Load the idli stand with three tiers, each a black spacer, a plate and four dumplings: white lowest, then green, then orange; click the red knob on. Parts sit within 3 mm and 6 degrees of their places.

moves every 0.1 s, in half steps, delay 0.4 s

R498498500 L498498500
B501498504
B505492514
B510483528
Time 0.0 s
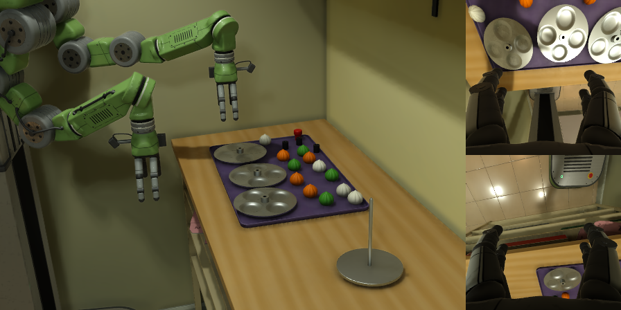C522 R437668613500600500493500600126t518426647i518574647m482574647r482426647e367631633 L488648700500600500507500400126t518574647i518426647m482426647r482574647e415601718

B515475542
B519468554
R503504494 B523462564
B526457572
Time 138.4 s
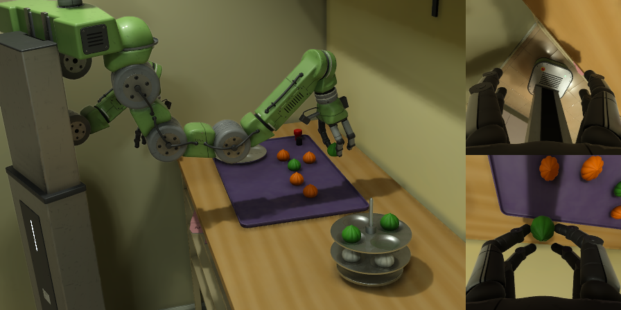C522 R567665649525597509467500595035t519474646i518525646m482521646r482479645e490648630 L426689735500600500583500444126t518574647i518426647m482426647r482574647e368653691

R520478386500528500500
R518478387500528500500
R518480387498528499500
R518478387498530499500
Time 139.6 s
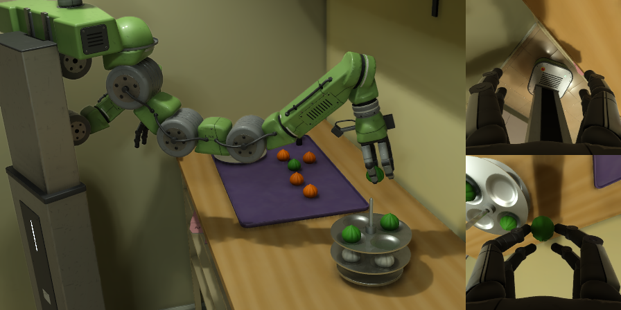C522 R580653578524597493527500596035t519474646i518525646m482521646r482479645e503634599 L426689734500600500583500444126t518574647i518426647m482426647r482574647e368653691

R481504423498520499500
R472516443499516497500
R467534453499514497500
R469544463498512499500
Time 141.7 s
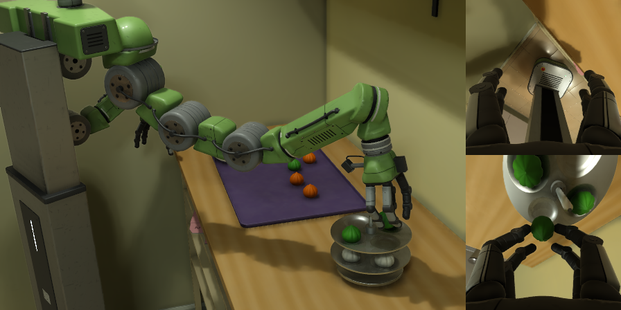C522 R576661537521596484559500581035t519474646i518525646m482521646r482479645e501632581 L426689734500600500583500444126t518574647i518426647m482426647r482574647e368653691

R497522501i500497499
R497510501t500501500i500499500
Rt500499500i500501500m500501500r500499500
Rt500498500i500501500m500502500r500498500
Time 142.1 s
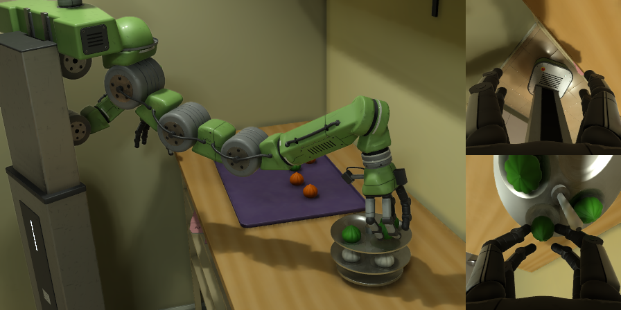C522 R576669538521597485559500581035t519474646i518525646m482521646r482479645e500636581 L426689734500600500583500444126t518574647i518426647m482426647r482574647e368653691

Rt500498500i500502500m500503500r500497500
Rt500497500i500503500m500503500r500497500
Rt500496500i500505500m500508501r500492501
Rm500508501r500492501
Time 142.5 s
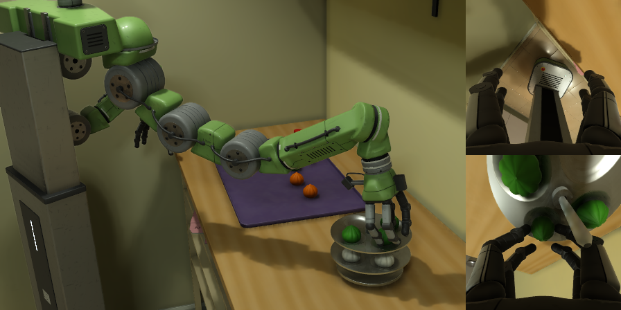C522 R576671538521597485559500581037t519473647i518526646m482521646r482479645e500638581 L426689734500600500583500444126t518574647i518426647m482426647r482574647e368653691

Ri500503500
Ri500502500
Rr500498500
Rm500501500
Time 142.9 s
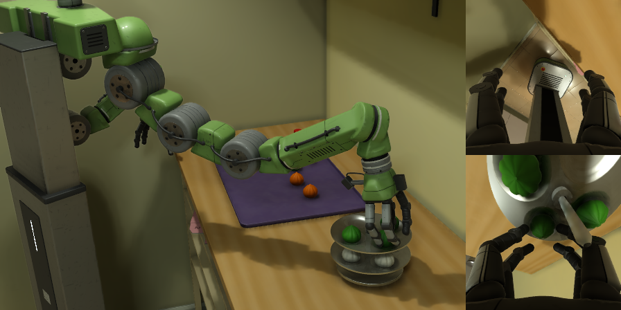C522 R576671538521597485559500581044t519469647i518529646m482527646r482474646e500638581 L426689734500600500583500444126t518574647i518426647m482426647r482574647e368653691

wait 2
R496482500
R497462501
R503438508
R509426519
R522428537499500497500
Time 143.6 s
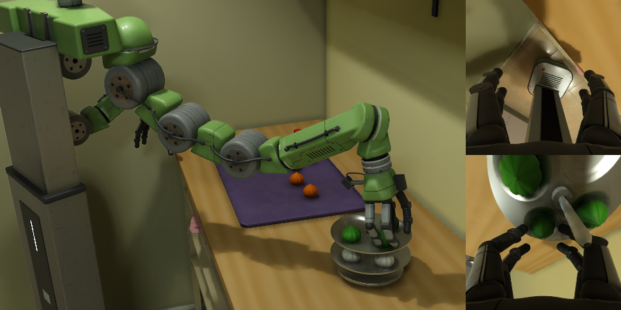C522 R576671538521597485559500581047t519468647i518532646m482531646r482468646e500637581 L426689734500600500583500444126t518574647i518426647m482426647r482574647e368653691

R534444555497500496500
R534464573
R526478581497500496500t500497500i500503500m500503500r500497500
R507494589
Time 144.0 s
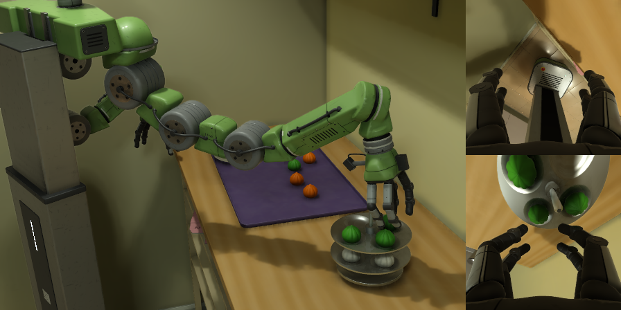C522 R578659540521597485559500581047t519468647i518532646m482532646r482468646e502632581 L426689734500600500583500444126t518574647i518426647m482426647r482574647e368653691

R490502597497500496500
R476508604497500496500
R467510608497500496500
R463514608497500496500
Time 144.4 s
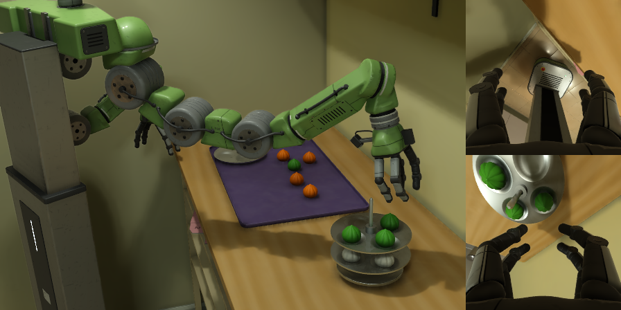C522 R585652555523596483559500581050t519467646i518533646m482533646r482467646e506628588 L426689735500600500583500444126t518574647i518426647m482426647r482574647e368653691

R461516608497500496500
R461516608499500497500
R461516608499500497500
R461516608499500497500
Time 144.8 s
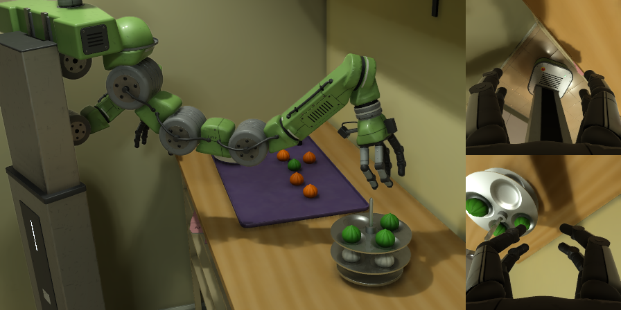C522 R580654576526595481559500581053t519465646i518534646m482534646r482466646e503638600 L426689734500600500583500444126t518574647i518426647m482426647r482574647e368653691

R459516607497500496500
R461516608
R462516606496500498500
R462516606497500496500
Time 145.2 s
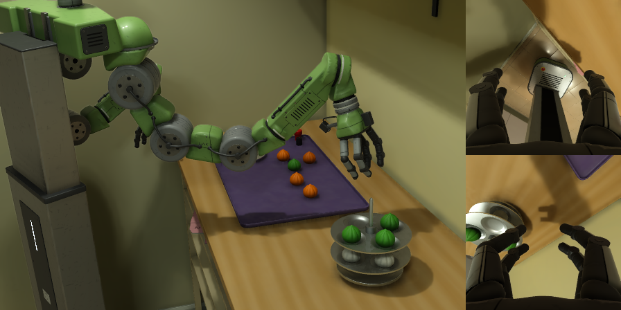C522 R573658598529593479559500581053t519465646i518534646m482534646r482466646e496646613 L426689734500600500583500444126t518574647i518426647m482426647r482574647e368653691

R462516606
R462514606499500497500
R462514606497500496500
R462516606497500496500
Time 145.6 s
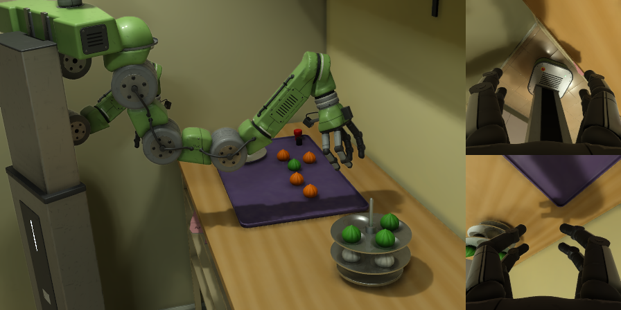C522 R566661620532592477559500581053t519465646i518534646m482534646r482466646e488651624 L426689735500600500583500444126t518574647i518426647m482426647r482574647e368653691

R462516606497500496500
R462516606497500496500
R462516606497498496500
R462516606499498497500
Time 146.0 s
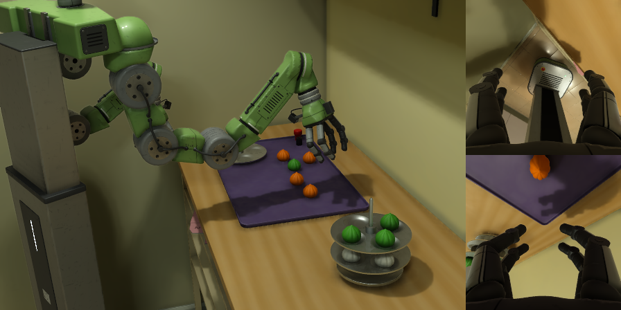C522 R558664642534591475559500581053t519465646i518534646m482534646r482466646e481654634 L426689735500600500583500444126t518574647i518426647m482426647r482574647e368653691

R462516606500500496500
R463522604500500496500
R464526600497500496500
R468534591
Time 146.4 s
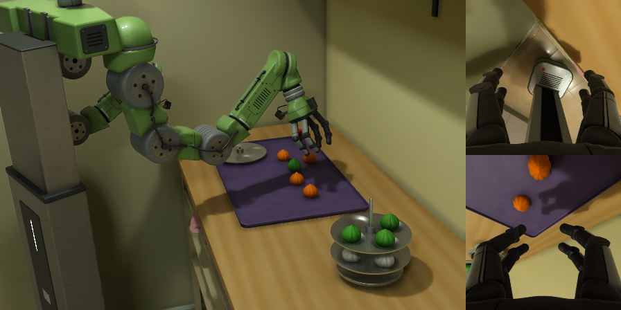C522 R551668664537589473559501581053t519465646i518534646m482534646r482466646e475655644 L426689735500600500583500444126t518574647i518426647m482426647r482574647e368653691

R472542579501498498500
R481542551
R489534524
R496518505
